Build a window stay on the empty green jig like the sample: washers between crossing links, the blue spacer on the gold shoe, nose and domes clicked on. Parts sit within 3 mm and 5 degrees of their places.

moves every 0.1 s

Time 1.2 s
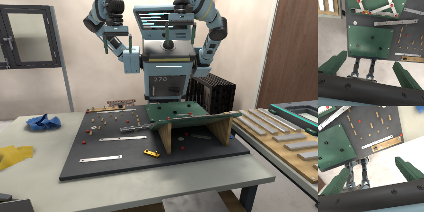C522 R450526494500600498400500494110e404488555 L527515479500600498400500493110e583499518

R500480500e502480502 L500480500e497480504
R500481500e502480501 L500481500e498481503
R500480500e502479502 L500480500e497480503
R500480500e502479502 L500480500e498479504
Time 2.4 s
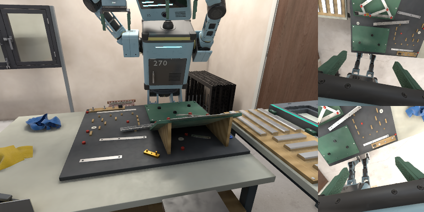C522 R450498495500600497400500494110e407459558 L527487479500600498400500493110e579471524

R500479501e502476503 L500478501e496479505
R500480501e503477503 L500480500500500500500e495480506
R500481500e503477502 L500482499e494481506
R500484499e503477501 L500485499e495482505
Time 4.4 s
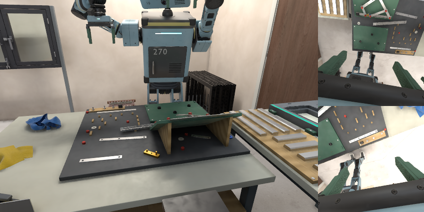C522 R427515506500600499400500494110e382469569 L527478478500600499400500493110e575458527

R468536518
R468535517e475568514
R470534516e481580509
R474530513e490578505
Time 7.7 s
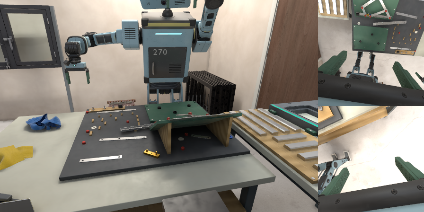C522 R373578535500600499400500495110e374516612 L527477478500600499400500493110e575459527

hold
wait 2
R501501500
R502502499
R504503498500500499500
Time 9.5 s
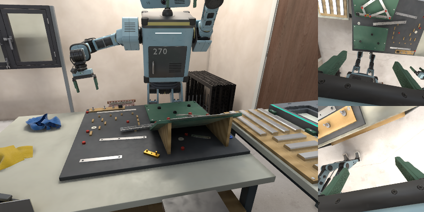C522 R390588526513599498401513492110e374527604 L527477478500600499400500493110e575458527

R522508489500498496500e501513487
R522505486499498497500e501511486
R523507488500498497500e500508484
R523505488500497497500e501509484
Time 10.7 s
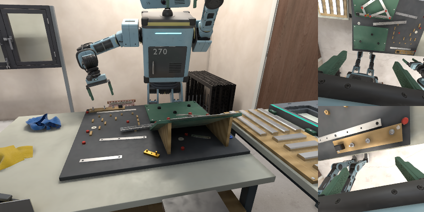C522 R417593511521598500404521481110e375535581 L527477478500600499400500493110e575458527

R513499491500498501500e500495483
R511498493500498501500e500494484
R510498494500498502500e500494485
R507497493500499503500e500493486
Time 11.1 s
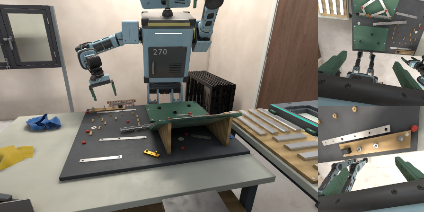C522 R422593508519598501404519479110e375533574 L527478478500600499400500493110e575459527

R505498494500499503500e501493487
R504498495500500502500e500492490
R503497495500500503500e500491489
R501498496500500503500e500491490
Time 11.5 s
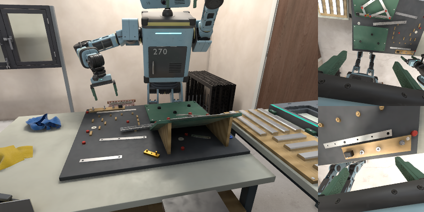C522 R424592505514599501404514478110e375530569 L527477478500600499400500493110e575459527

R499497496500500503500e500491492
R498498497500501503500e500491493
R498497497500501503500e499491494
R497498497500501503500e499491494
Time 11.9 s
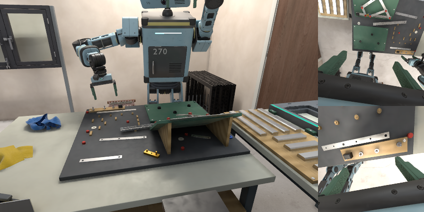C522 R424591503510600501403510479110e375526566 L527477478500600499400500493110e575458527

R496497498500501503500e499491496
R496497498499501503500e499492498
R496498499500501503500e499493498
R496499499500501503500e500494497
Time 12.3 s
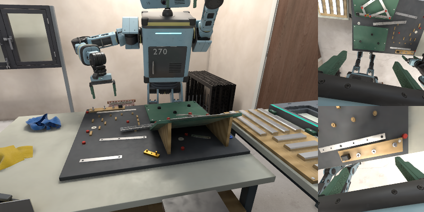C522 R422590503505600500402505480110e375522564 L527477478500600499400500493110e575458527

R495498499500501502500e500495498
R496498499500502502500e499494499
R496499500500502502500e500496498
R496498499e500496499
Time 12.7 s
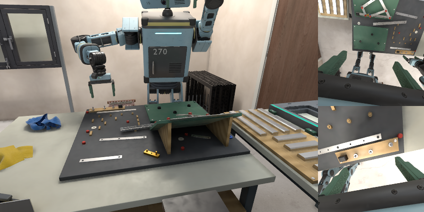C522 R420589502502600500402502483110e374520564 L527477478500600499400500493110e575458527

R497499500500501501500e500496499
R498499500500501501500e500496499
R498499500
R498500500500500501500
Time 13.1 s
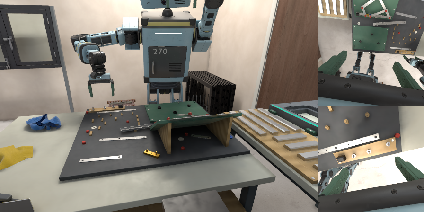C522 R419588502501600500401501484110e374519564 L527477478500600499400500493110e575458527

hold
hold
R503509495500500500460
R505517490500499500460
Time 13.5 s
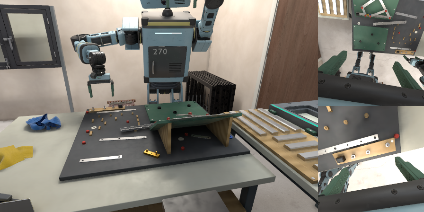C522 R419590501500600500401500484106e375520563 L527477478500600499400500493110e575458527

R506522488499498500460
R504520489499498500460
R502512494500499500460
R501504498500500500460
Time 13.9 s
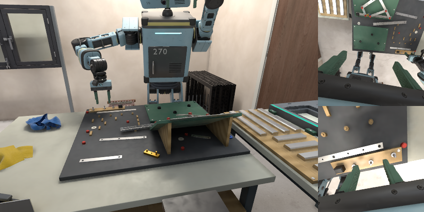C522 R421597497500600500402500481048e377524558 L527477478500600499400500493110e575458527

R500501501500500500472
R500500501
R500501500
R500506500
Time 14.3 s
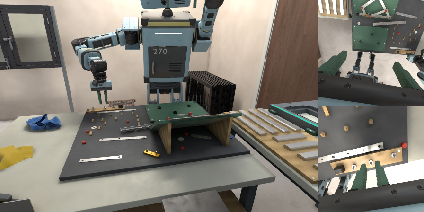C522 R421598497500600500402500481020e377524558 L527477478500600499400500493110e575458527

R500511501500499500500
R500512501
R500510500
R500508500
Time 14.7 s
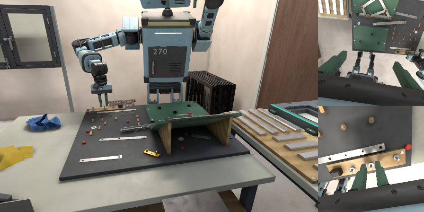C522 R421602497500600500402500480020e378526558 L527477478500600499400500493110e575458527

R500506500
R500503500
hold
R500500500499500500480
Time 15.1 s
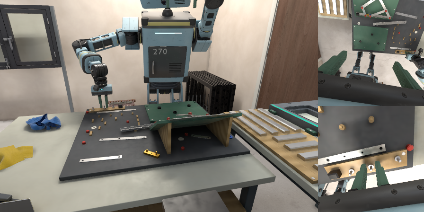C522 R421604497500600500402500480020e378527558 L527477478500600499400500493110e575458527

hold
hold
hold
hold
hold
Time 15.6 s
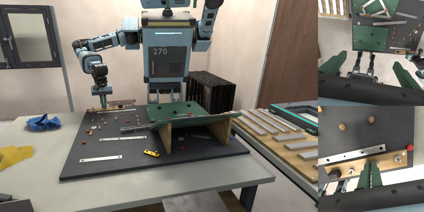C522 R421604497500600499402500480004e378527558 L527477478500600499400500493110e575458527

R501489500
R504479500
R520477500e502496492
R538481500e509504481
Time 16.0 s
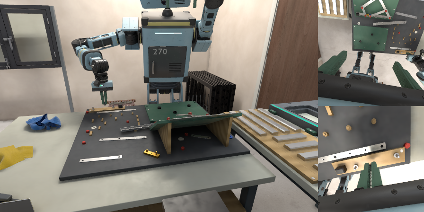C522 R424597497500600499402500481004e378525557 L527477478500600499400500493110e575458527

R548489499e515512474
R551496498
R552500499
R552500498
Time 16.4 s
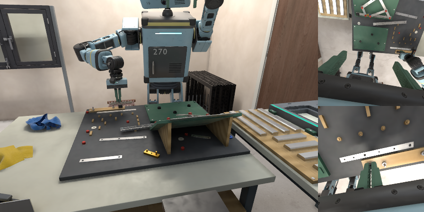C522 R446594497500600499402500481004e386532545 L527477478500600499400500493110e575459527

R552500499
R552500499
R552500499e536513470
R553501498e539511471
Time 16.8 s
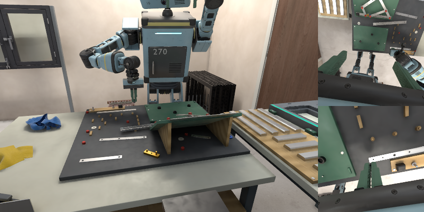C522 R469594496500600499402500481004e400539531 L527477478500600499400500493110e575458527

R551500498e541511474
R552500499e543512476
R551501499e544510478
R549503499
